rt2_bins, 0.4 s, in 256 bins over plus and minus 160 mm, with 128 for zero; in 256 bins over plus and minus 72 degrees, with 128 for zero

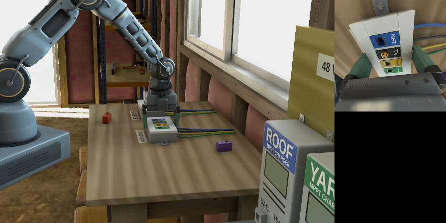R 466 -239 45, 0 0 -100, 64 -76 0, 94. Base. Camera -656 -914 480, 83 48 -29, 50 -86 1

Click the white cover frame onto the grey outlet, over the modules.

0 125 130 159 128 128 128 0 128 128 128
